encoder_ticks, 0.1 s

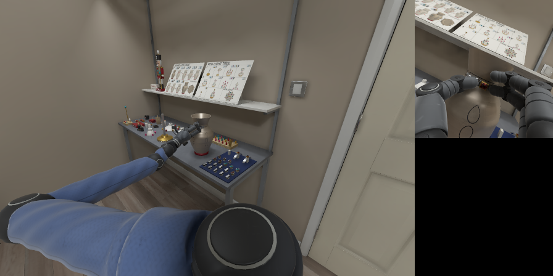R joints 79 -3 99 108 -22 4 -10, 452 -991 967, -27 -92 28, -85 36 38, 21, tips 0 -23 159, 15 21 160, -15 21 160. Torso joints 432. Base. Head -72 22. Camera 84 -94 1285, 28 -88 -38, -95 -31 0
2952,2015,3178,3278,1800,2098,1931,21,0,-23,159,15,21,160,-15,21,160,432,0,0,2048,1227,2302

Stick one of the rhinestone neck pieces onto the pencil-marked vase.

2952,2019,3176,3270,1800,2114,1927,22,0,-22,159,15,20,160,-15,21,160,432,0,0,2048,1228,2302
